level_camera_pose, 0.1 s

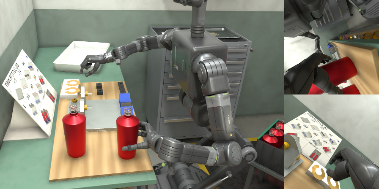R -282 623 1417, -56 82 -15, -79 -58 -22, 7, tips 15 31 124, 15 62 125, 6 44 74, -10 40 66, -21 39 60. L -13 672 905, -89 34 31, -33 0 -95, 96, tips 15 12 123, 21 -106 124, 4 -107 125, -12 -107 122, -28 -105 102. Base. Camera 762, 2 46 89, 100 -5 0
R430656604444582485421442478007t500500500i500500500m500500500r500500500l500500500 L497668476411534531467500405096t500500500i500500500m500500500r500500500l500500500 B500500500

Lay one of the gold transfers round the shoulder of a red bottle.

R430656604444582485421442478008 L494669477411534531467500405096
